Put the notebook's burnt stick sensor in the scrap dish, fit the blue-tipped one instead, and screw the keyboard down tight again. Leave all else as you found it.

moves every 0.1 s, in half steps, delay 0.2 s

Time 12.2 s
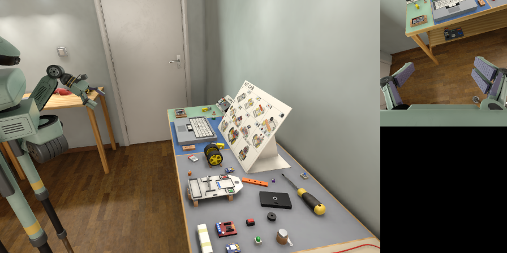C526 R369592530571570510497517402120e276615487

hold
R500494500
R500480500e500480500
R500464500e500464500
R500454500e500456500
R500460500e500458500
R500466500e499466498
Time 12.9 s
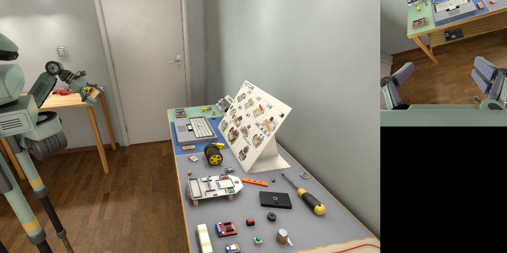C526 R369586530571570510497517402120e276611487

R500482500e499482498
hold
hold
hold
hold
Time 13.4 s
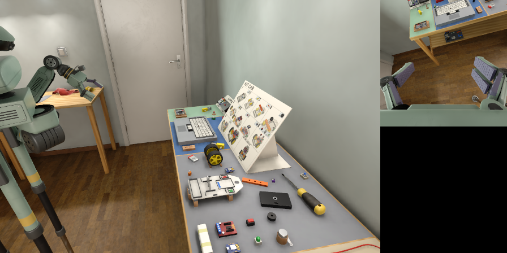C526 R369580530571570510497517402120e276604487

hold
Re511516512
Re517522518
hold
hold
hold
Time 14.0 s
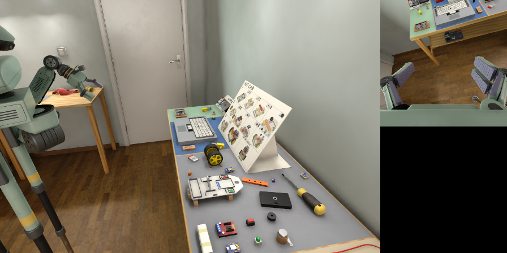C526 R369580530571569510497517402120e278606489

B501499500
B503496500
B508491500
B514485500
B519480500
B524475500
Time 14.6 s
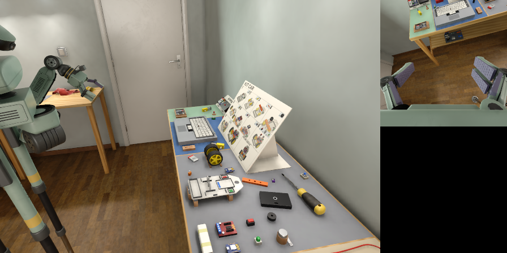C526 R370580530571569510497517402120e281607488

B528470500
B532465500
B535462499
B536461499
B538459500
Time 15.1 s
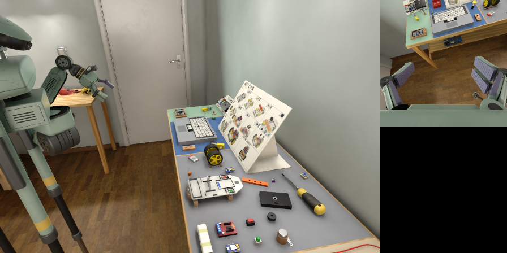C526 R389580524571569510497517402120e299607483

B539458500
B540457500
B540457500
B537460500
B535462499
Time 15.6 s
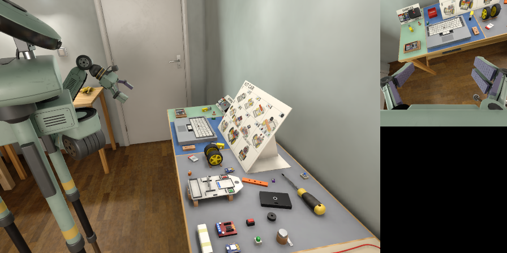C526 R419580515571569510497517402120e328607474

B532466499
B529468500
B525473500
B521477500
B516483500
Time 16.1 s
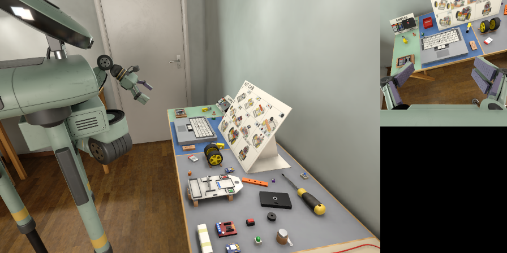C526 R445580507571570510497517402120e354607466

B511488500
B506494500
hold
hold
hold
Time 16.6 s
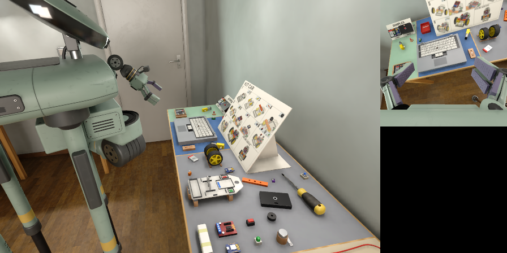C526 R456580504571570510497517402120e365607462

hold
R506502494499498503460
R534508467497484515460
R567516435496470530460
R584520417494464535460
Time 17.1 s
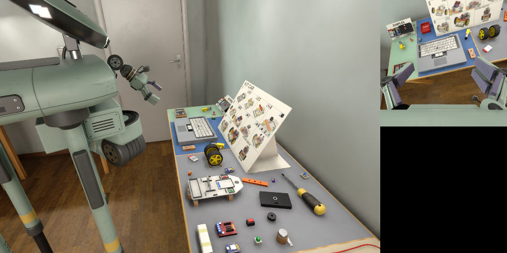C526 R456580503571570510497517401120e365606463

R583520418492466532460
R584520420491466525460
R586520416488466520466
R586518416488466511500
R586516416487468505500e591400532
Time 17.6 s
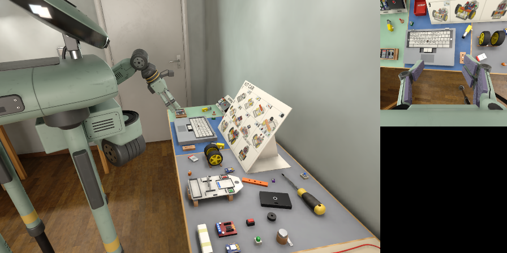C526 R476585484544587523523514404081e370575467

R586518416484470500500e613450561
R587518418482470496500e635492583
R589518417480470493500e652516585
R590516414478468489500e653518566
R588518415478470489500e643512544
